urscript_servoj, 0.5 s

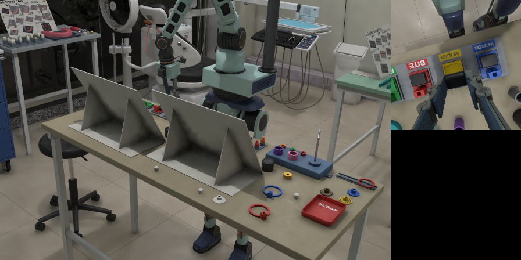R joints -14 30 -48 139 32 33 -61, 252 -155 958, -18 1 -98, 2 100 0, 35. Torso joints 454. Base. Camera 1662 1149 1676, -70 -58 -41, -64 76 3
servoj([-0.2403, 0.5306, -0.8446, 2.4253, 0.5665, 0.5831, -1.0586])
rq_move(191)
set_torso([0.454])
set_base([0.000, 0.000, 0.0000])

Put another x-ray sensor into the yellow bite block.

servoj([-0.0737, 0.6059, -0.6911, 2.4476, 0.6845, 0.4569, -1.1924])
rq_move(209)
